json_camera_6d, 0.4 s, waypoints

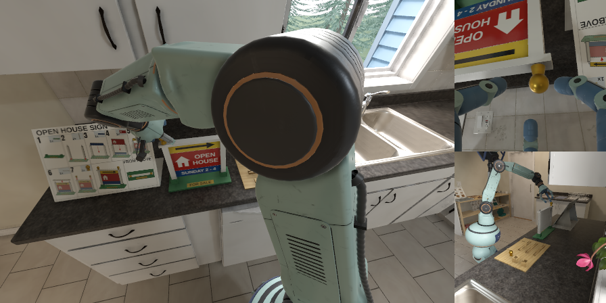R -224 -60 592, 3 12 99, -83 -55 9, 60, tips 0 -38 146, 33 19 146, -33 19 146. Base. Head -37 41. Camera 634, 0 -75 -66
{"arm": {"position": [-0.224, -0.060, 0.592], "rotation": [-0.554, 0.828, -0.087, -0.832, -0.547, 0.092], "gripper": 0.060, "thumb": [0.000, -0.038, 0.146], "index": [0.033, 0.019, 0.146], "middle": [-0.033, 0.019, 0.146]}, "base": [0.000, 0.000, 0.000], "head": [-0.645, 0.720]}

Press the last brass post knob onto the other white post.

{"arm": {"position": [-0.061, -0.051, 0.610], "rotation": [-0.494, 0.867, -0.062, -0.870, -0.491, 0.049], "gripper": 0.060, "thumb": [0.000, -0.038, 0.146], "index": [0.033, 0.019, 0.146], "middle": [-0.033, 0.019, 0.147]}, "base": [0.000, 0.000, 0.000], "head": [-0.643, 0.720]}
